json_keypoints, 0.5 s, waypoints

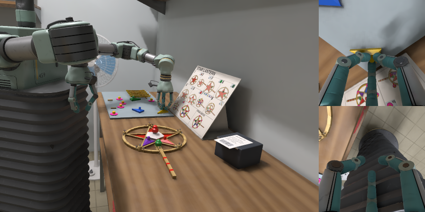R 267 -61 149, 0 0 -100, -89 -46 0, 31, tips 0 -24 147, 20 12 146, -21 12 146. L 495 421 40, 0 0 -100, -26 96 0, 7, tips 0 11 146, 10 -6 145, -10 -6 145. Base. Camera 698 -838 418, -17 94 -28, 98 19 6
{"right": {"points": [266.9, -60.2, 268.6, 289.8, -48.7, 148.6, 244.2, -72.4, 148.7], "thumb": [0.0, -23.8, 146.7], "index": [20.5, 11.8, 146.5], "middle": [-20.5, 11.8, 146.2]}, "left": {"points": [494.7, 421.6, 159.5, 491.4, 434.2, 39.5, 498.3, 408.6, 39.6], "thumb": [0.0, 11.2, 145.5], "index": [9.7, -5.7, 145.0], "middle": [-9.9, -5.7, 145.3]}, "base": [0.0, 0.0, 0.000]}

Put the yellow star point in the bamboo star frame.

{"right": {"points": [266.9, -60.4, 268.6, 289.8, -48.6, 148.6, 244.2, -72.4, 148.7], "index": [20.0, 12.1, 146.4], "middle": [-20.1, 11.9, 146.2]}, "left": {"points": [498.1, 407.6, 200.7, 497.0, 417.1, 80.7, 499.1, 397.2, 80.8], "thumb": [0.0, 2.1, 140.9], "index": [-1.7, 0.6, 138.6], "middle": [1.6, 1.4, 138.7]}, "base": [-0.1, 0.2, 0.000]}
